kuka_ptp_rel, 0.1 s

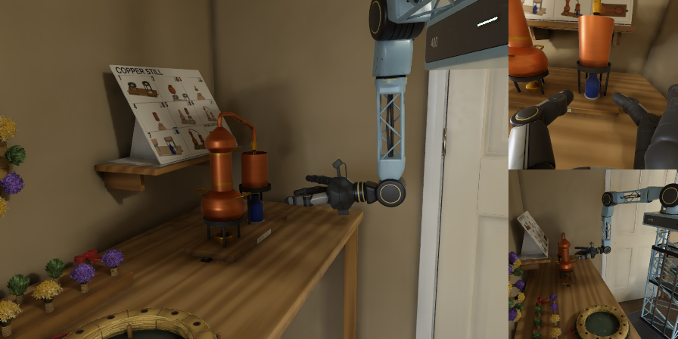R joints 79 89 -3 90 -66 -85 92, 408 -611 908, 96 -23 -13, -23 -97 0, 69, tips 0 -48 176, 30 124 157, 0 45 178, -30 125 157. Torso joints 801. Camera 365 659 1227, 13 -97 -18, -99 -13 -2

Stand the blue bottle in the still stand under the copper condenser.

END
